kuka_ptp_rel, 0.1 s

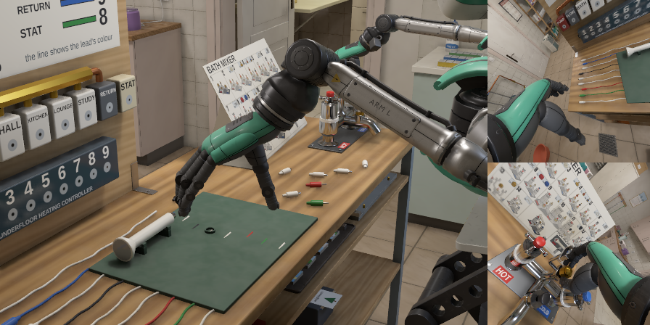R joints 88 81 -81 73 96 -49 -26, 553 -576 163, 12 -16 -98, 97 21 9, 26, tips 15 27 125, 24 67 125, 7 69 125, -10 43 56, -22 42 50. L joints 101 121 -69 130 82 -81 36, 311 493 274, 1 0 -100, -88 -47 -1, 96, tips 15 12 123, 21 -106 124, 4 -106 125, -13 -107 122, -28 -104 102. Torso joints 273. Base. Camera -101 1195 648, 45 -81 -36, -88 -48 0

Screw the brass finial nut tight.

R: PTP_REL {A1 -0.49, A2 -1.98, A3 1.35, A4 -4.75, A5 4.77, A6 -3.77, A7 -9.38}
R: GRIP(27.7)
R: SET_thumb({thumb_x 0.3, thumb_y -0.9, thumb_z -0.1})
R: SET_middle({middle_x -1.0, middle_y -0.1, middle_z 0.0})
R: SET_ring({ring_x 0.2, ring_y 0.2, ring_z 3.1})
R: SET_little({little_x -0.4, little_y -1.0, little_z 3.1})
L: PTP_REL {A1 0.03, A2 0.07, A3 0.00, A4 0.03, A5 0.03, A6 0.01, A7 -0.04}
